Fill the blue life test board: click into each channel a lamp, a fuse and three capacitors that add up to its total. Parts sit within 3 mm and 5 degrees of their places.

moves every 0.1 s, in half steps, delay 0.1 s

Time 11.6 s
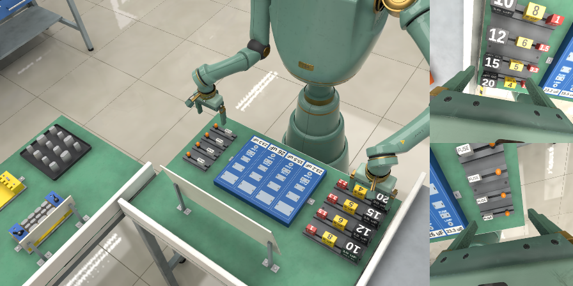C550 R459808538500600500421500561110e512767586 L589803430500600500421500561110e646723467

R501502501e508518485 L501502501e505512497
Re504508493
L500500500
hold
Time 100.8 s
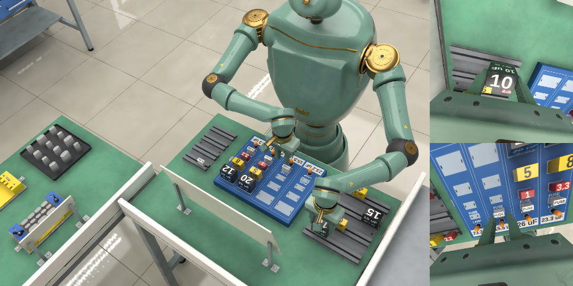C550 R520812482501600501422500562026e467757529 L548818417502600501421501561056e611771449

R373508529e427508575 L420496572
R372508531e433508578 L420494572
R372508531e443508580 L418494573
R375506530e453508577 L420496572
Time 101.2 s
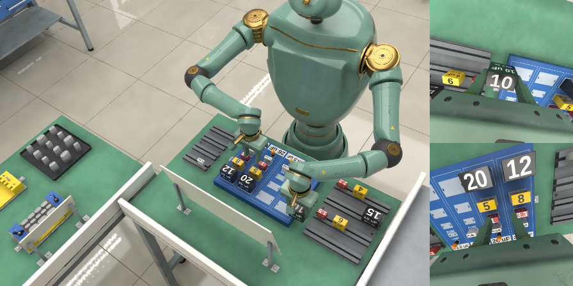C550 R493813488501600501422500562041e451759545 L531817432502600501421501561056e599771451

R375506530500500500500 L422498571
R374510531 L427500568
R375514530 L434498560
R385528527 L453502543
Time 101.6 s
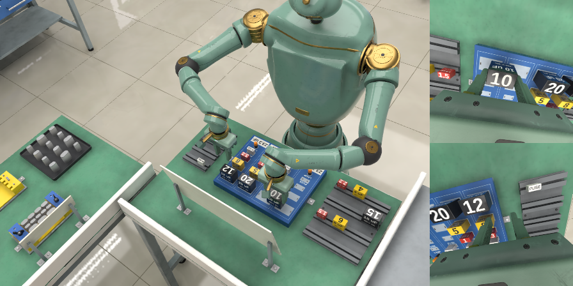C550 R467815494501600501421501562041e441760561 L514817447502600501421501561056e585770454

R403542522 L471504527
R437546513 L488502511
R472540506 L497500504
R493524504
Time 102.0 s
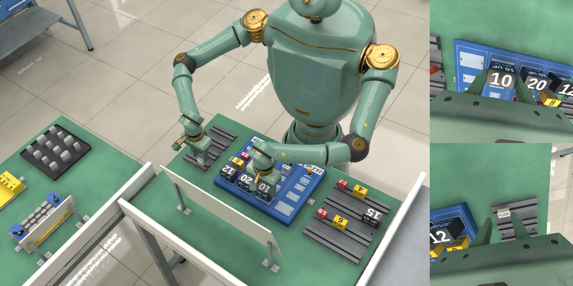C550 R446823499501600501421501562041e439764570 L507818453502600501421501561056e578770457

hold
hold
R502498499
hold
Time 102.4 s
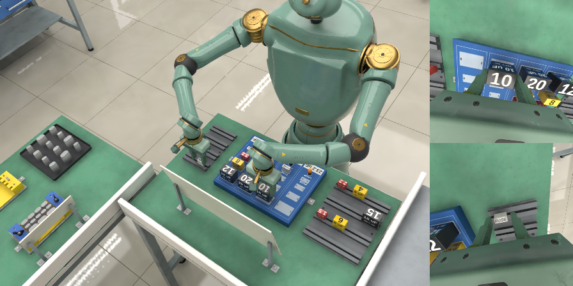C550 R445826499501600501422500562041e440765570 L507818453502600501421500561056e578770457

hold
L501498502
R504498498 L502498504
Le499506503
L501498502
hold
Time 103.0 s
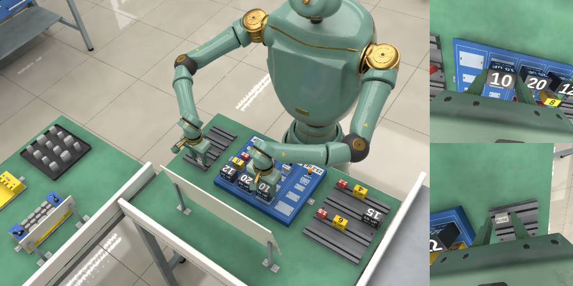C550 R445826499501600501422500562041e440765570 L507818453502600501421501561056e578771457

hold
R501502502 L501500502
R502504504 L501504502
R502508504 L501508502
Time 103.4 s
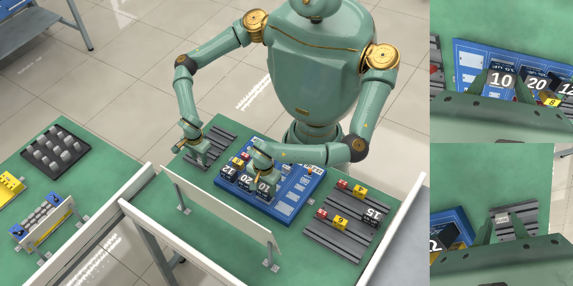C550 R445826499501600501422500562041e440765570 L507818453502600501421500561056e578771458

R502508504501502497500 L502510499
R501508502 L500510500
R500508500500500500500 L501512502
R500510500 L501514502
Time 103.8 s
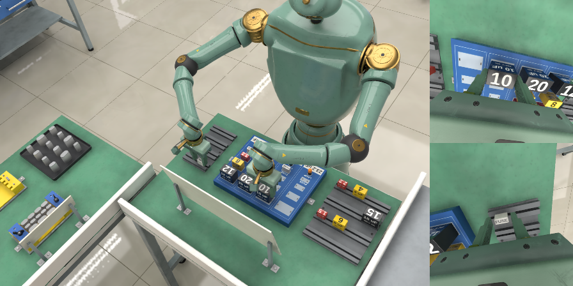C550 R446828499502600501422501563041e440766570 L507819453501600501421501561056e578772458

R503510501 L501516502
R502510499 L501518502
R499510498 L501522502
R498508501 L501520502
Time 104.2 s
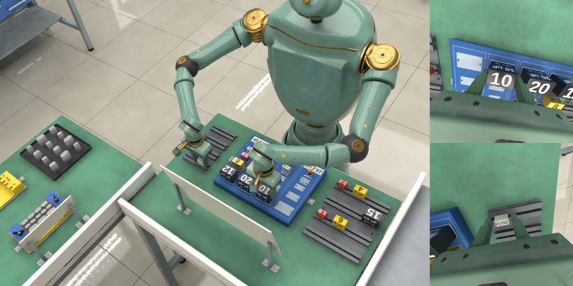C550 R446831499501600501422501562041e440767570 L507821453502600501421501561056e578773458

R500508500 L501522502
R499508498 L501524502
hold
R499498498 L500500500
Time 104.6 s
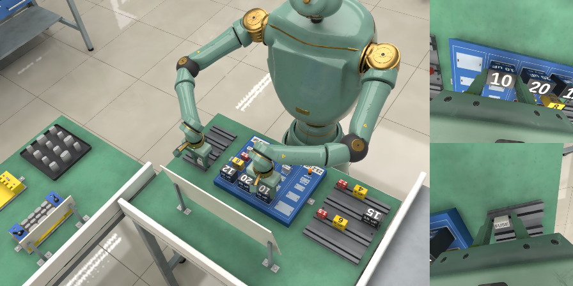C550 R446832500501600501422500562041e441768570 L507821453502600501421501561056e578773459

hold
hold
hold
hold
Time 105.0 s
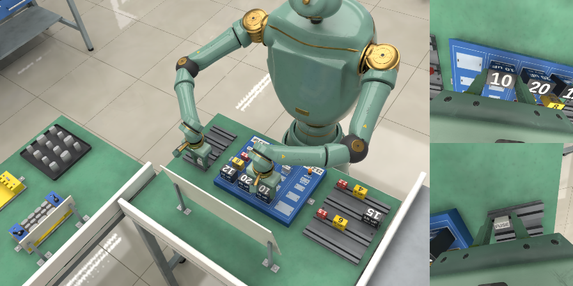C550 R446832499501600501422501562041e441768570 L507821453502600501421501561056e578773458

hold
R499500503 L501518502
L501532502
L501534502
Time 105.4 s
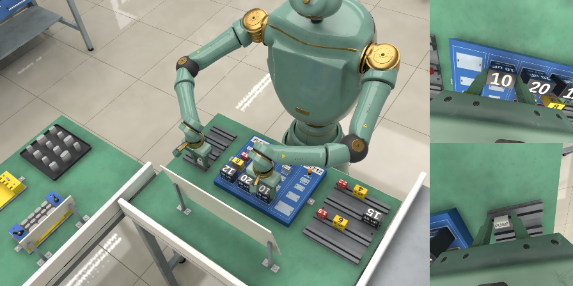C550 R446831500501600501422500562041e441768570 L507821453501600501421501562056e578773459

hold
hold
hold
R498500496500500500460 L501520502
L501506502502500499511
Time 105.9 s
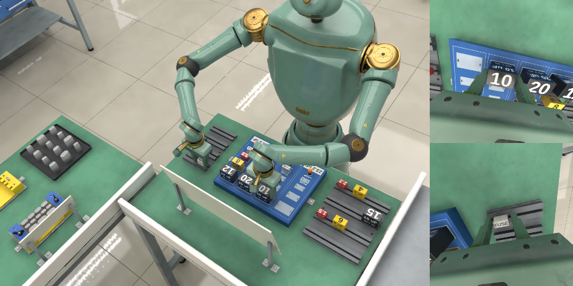C550 R446832500501600501422500562041e441768570 L507821453501600501421501562056e577773459

L501504502
hold
hold
R501496502 L503494501
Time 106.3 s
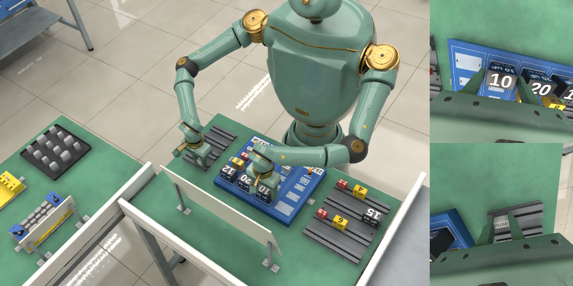C550 R445832499501600501422501562029e440768570 L507822453502600501421501562067e578773458

R503480501 L503476501
R504460500 L504456500
R523432492 L523442501
R549416485 L550444501
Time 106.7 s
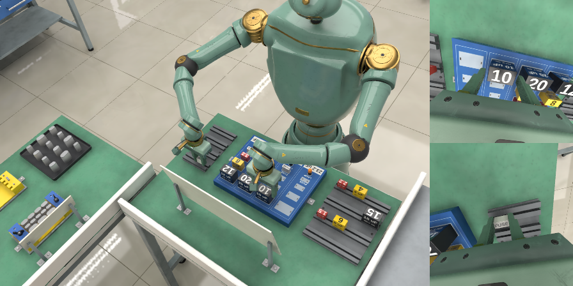C550 R446827499501600501422501562029e440766570 L507817453502600501421501561067e578770457

R584426474 L589468498500500500500
R611454466 L621498497e615508469
R626476461 L637518498e632520480
R630490459 L641522498502500499485e639516492
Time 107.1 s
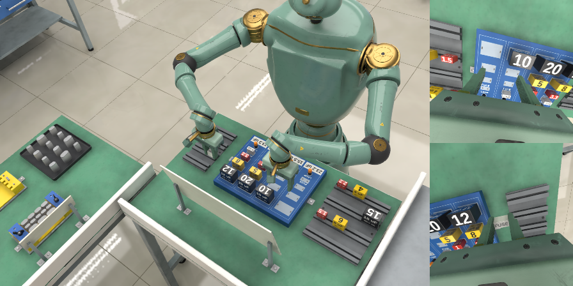C550 R462813494501600501422500563029e441759562 L524810453501600501421500561067e595767450

R629496461 L643522497e641508502
R629498461 L641522498e642502516
R631498460 L642524499e641496527
R628496460 L641524498e639486540
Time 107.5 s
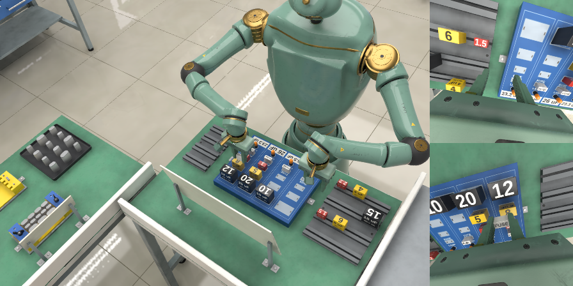C550 R489812485501600501422500563029e450757545 L553814452500600501421500561052e625770451

R629498461 L640524499
R629498461 L631524499
R629498461 L599522500
R624502461e605504442 L563516499
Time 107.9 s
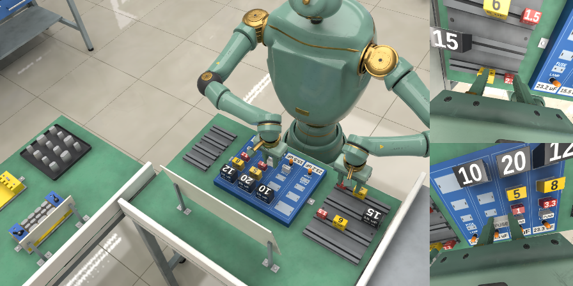C550 R516812476501600502422500563029e467756528 L582819452501600502421499561052e653764461

R608524465e600522458 L530510500
R587546472499500498500
R552554484 L501500502
R521546493
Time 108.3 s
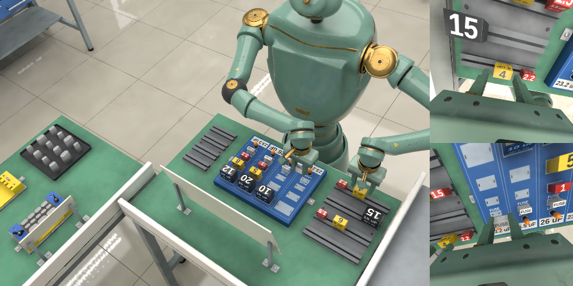C550 R539817469501600503422499563029e489759519 L591822452501600502421500561052e661759465

R504528498
hold
hold
hold
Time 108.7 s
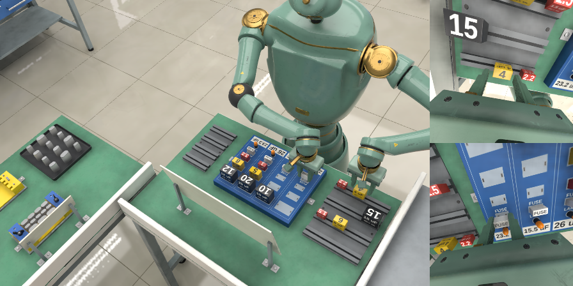C550 R542823468501600502422500563029e492763519 L591822452501600502421500561052e661759465

hold
hold
R498500501
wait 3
R501500502 L498502501
R503504505 L497506504
R501508506 L497508504499500498500
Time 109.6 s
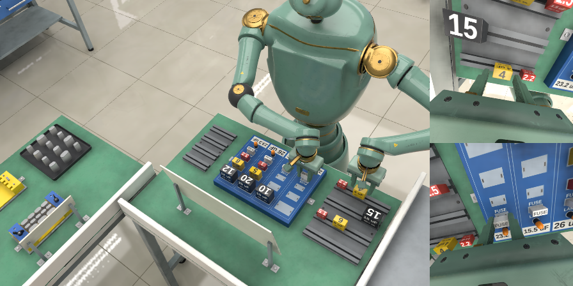C550 R542823468501600502422500563029e492763519 L590822452501600502421500561052e660760465

R500508504 L499508503
R501508502 L498510501
R500510500 L500510500
R500510500 L500510500
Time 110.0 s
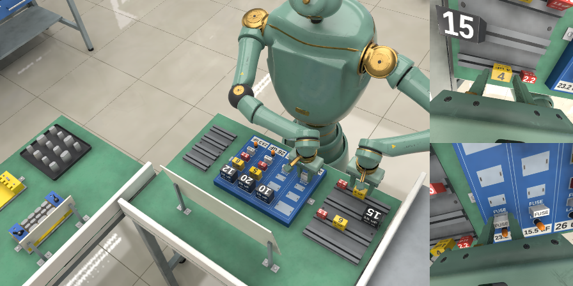C550 R542825469501600502422500563029e492764519 L590825452502600502421501561052e660761464

R501510502 L500510500
R501512502 L498510501
R501514502 L501510502
R501516502 L501510502
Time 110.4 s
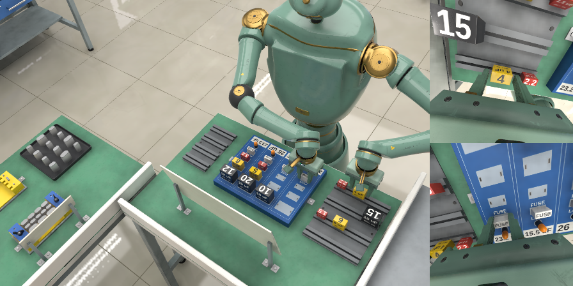C550 R542827469501600501422500563029e492765519 L590827453502600502421501561052e659762465

R501518502 L502512499
R498518501 L499508498
L500502500
L500500500
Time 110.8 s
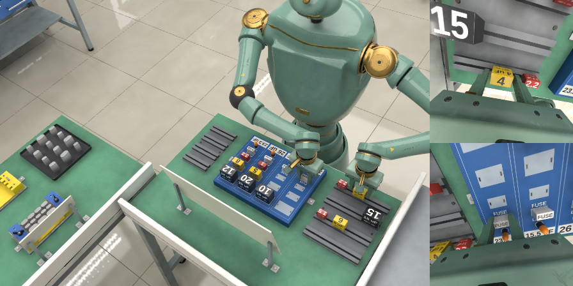C550 R542828469501600501422500562029e493766519 L590829453502600502421501561052e659763465

hold
hold
R499506503 L500500500500500500460
R499502503500500500511 L500500500500500500460
L500498500500500500460
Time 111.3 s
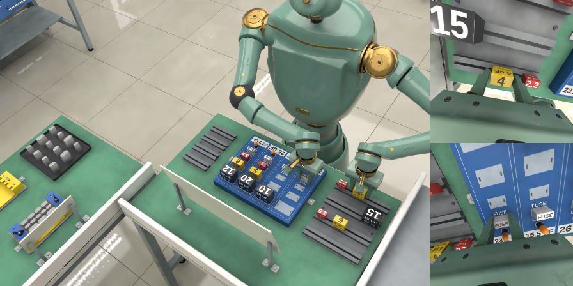C550 R542828469501600501422500562029e493766519 L590829453502600502421501561041e659763465

R500498500
hold
R501494502
R501480502 L500488500
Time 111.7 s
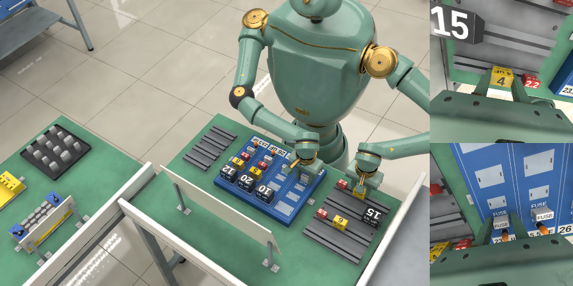C550 R542828469501600501422500563040e492766519 L590829452502600502421501561041e659763465

R496460505 L499472503
R479438516 L493450504
R457426534 L484434504
R427440554 L461436507
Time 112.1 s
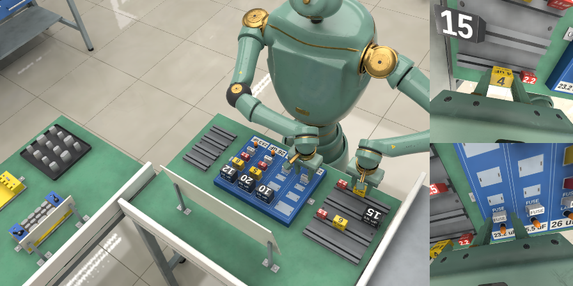C550 R541820470502600501422500563040e489761519 L590823453502600501421500561041e659761464

R404462571e390476549 L439452512500500500500
R393476579e387486564 L418476516
R391478580e391486576 L403492517
R392478582e402482584 L397500518
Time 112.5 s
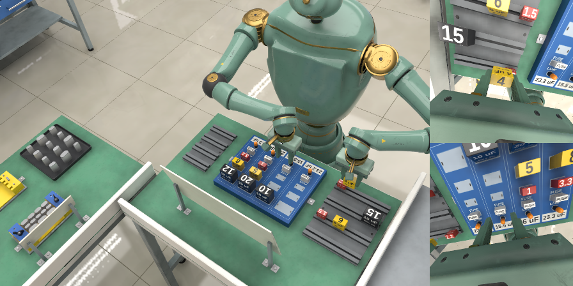C550 R523811483502600500422501562040e467755529 L578813455502600501421500561041e649764458

R392480582501500502540e410484595 L397500518
R392480582e419486604 L398500520
R392480582503500501500e427488611 L398502520
R391480580e438486619 L397502518
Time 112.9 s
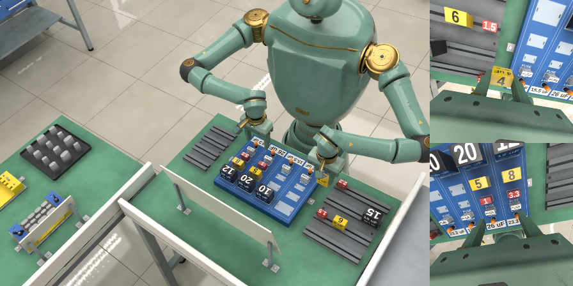C550 R500806501501600500422501562080e447752549 L556813458502600501421501561041e625769451

R391480580e450486624 L397502518499500503500
R392478582e462486629 L397502518
R393480584e473488632 L399508519
R395480580 L406514518
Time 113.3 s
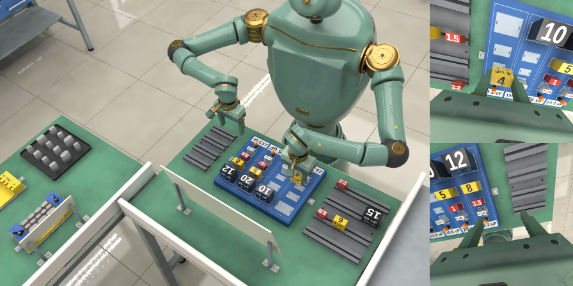C550 R477802517502600500422501562080e435750576 L534814462502600501421501562041e603771450

R401484575 L422522514
R424488558 L448524509
R451494540 L475524504
R475498518 L493516499
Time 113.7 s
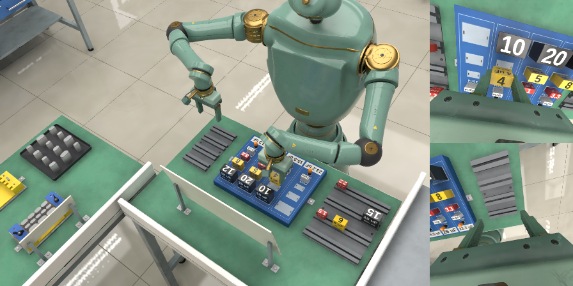C550 R458798532502600500422502562080e434747600 L517818465502600500421502562041e587773455

R492500506
hold
L501500502
hold
L501504502
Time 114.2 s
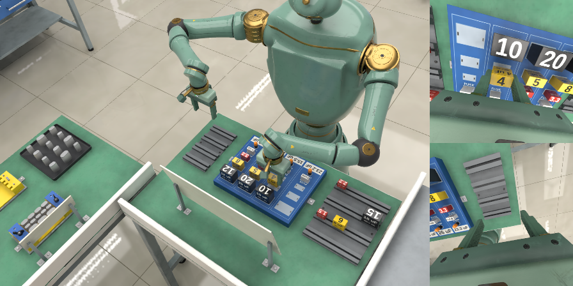C550 R455798535502600500422501562080e434747603 L516820465501600500421501562041e586775456

L501508502e501512506
L501510502
L502510499
L502510499
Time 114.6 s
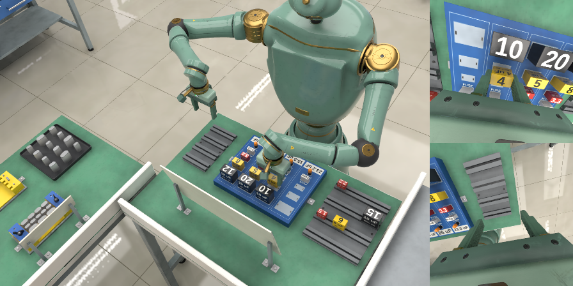C550 R455798535501600501422501562080e434747603 L516822465501600501421501562041e586777457

L500510500
L500510500
L501512502
L501514502
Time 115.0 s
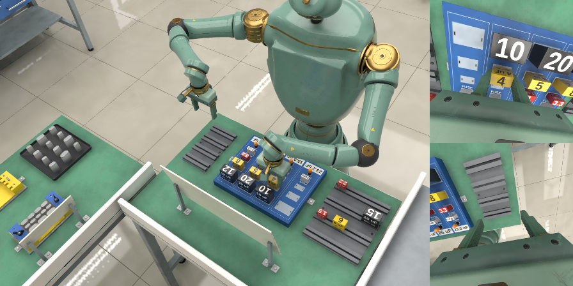C550 R455798535501600501422501562080e434747603 L516823465501600500421501562041e586778457

L501516502
L501520502
L501520502
L501516502
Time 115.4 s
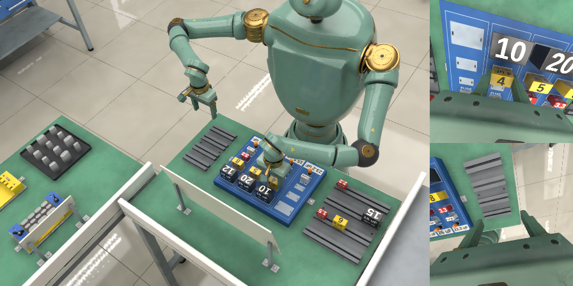C550 R455798535501600501422501562080e434747603 L516825465501600500421501562041e587779458

hold
hold
L501508502
L501504502500500500511
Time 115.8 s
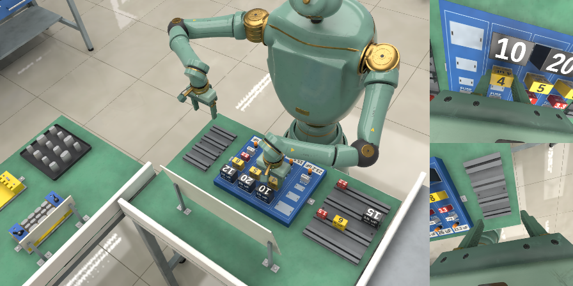C550 R455798535501600501422501562080e434747603 L516825465502600500421501562041e586779458

L501502502
hold
hold
L500496500
L500482500
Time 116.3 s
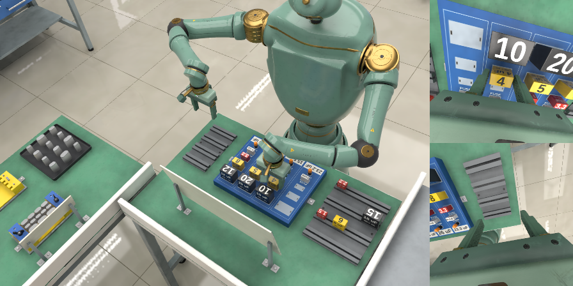C550 R455798535501600501422501562080e434747603 L516825465502600500421501562052e586779458

L502464499
L507440496
L515428490e508454477
L533446473e529468478
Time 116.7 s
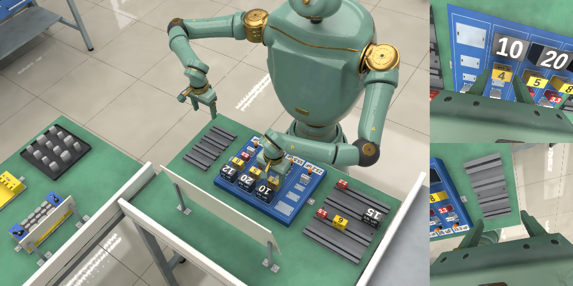C550 R455798535502600501422501562080e434747603 L516818465501600500421501562052e587774455

L555478458502500499491e553490481
L575508440
L588526431
L591532427
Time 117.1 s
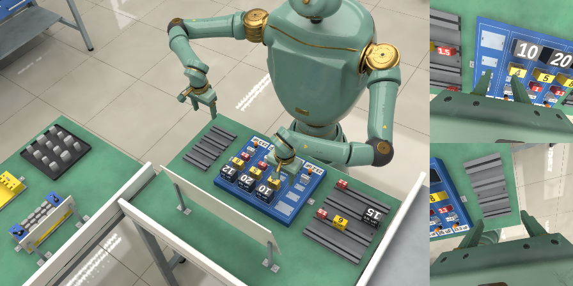C550 R455798535502600501422501562080e434747603 L527812456501600501421501562043e597770451

L591532427e587522506
L587534429e578522511
L581534435e570518513
L559530453
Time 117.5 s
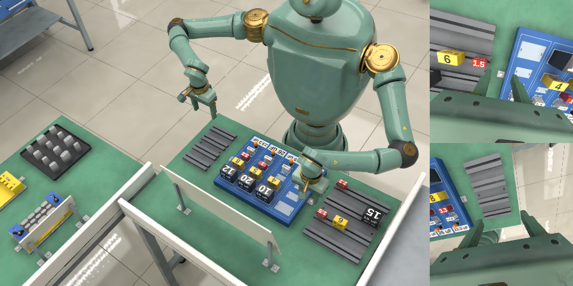C550 R455798535502600500422501562080e434747603 L546819441501600501421500562043e616775452

L533522473
L515512490
hold
L500500500
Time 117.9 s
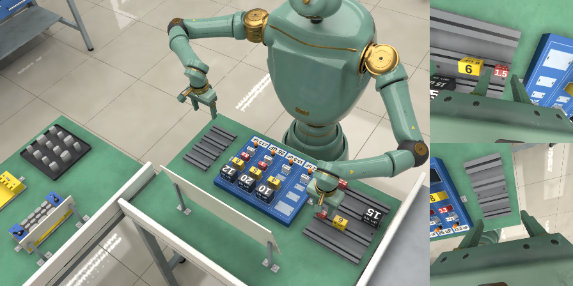C550 R455798535502600501422501563080e434747603 L555824434501600501421500562043e623777453

hold
L500500500
L500506500500498500500
L499514498
L499524498
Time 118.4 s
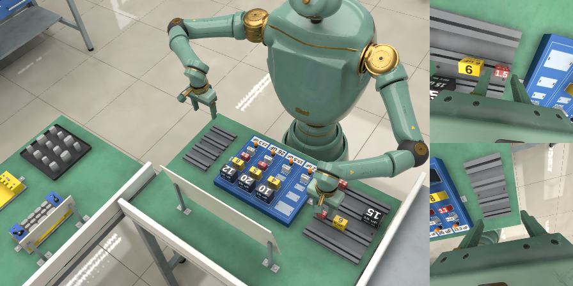C550 R455798535501600501422501562080e434747603 L555825434502600501421500561043e623777454

L500528500
L500522500
L500512500498500501460
L500504500498498501460
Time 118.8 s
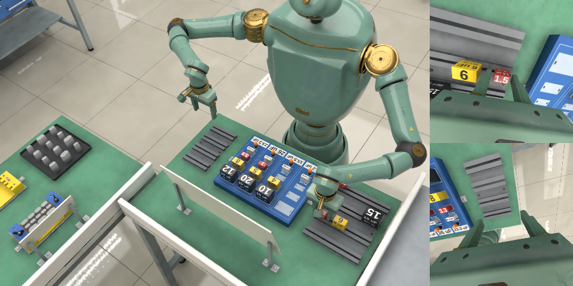C550 R455798535501600501422501562080e434747603 L554830433502600501421500561043e622780455

L501502502500500500460
L503500501500500500490
L501496502500500500490
L501482502500500500490
L497466504
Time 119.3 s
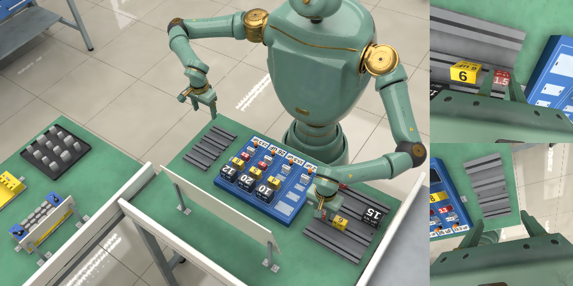C550 R455798535501600501422501562080e434747603 L554831433501600501420501561031e622780455

L482454525
L463452549
L441464576e452492491
L429482592
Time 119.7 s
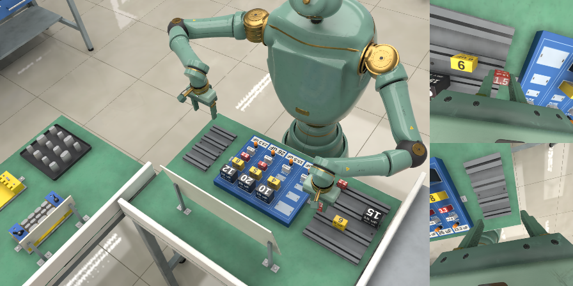C550 R455798535501600501422501562080e434747603 L550822438501600500421501561031e620776453

L424492599
L423496602
L425502598e418508512
L430504591501502502500e422514519
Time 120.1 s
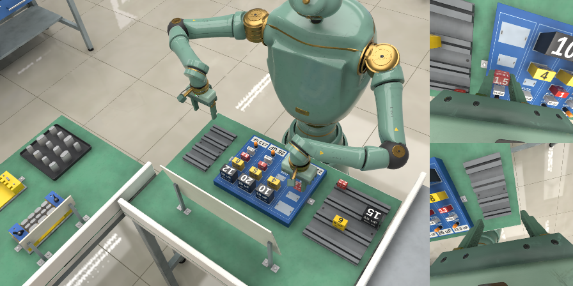C550 R455798535501600501422501562080e434747603 L535820459502600500420501561031e605775452

L450508567
L470510541
L485508519
hold
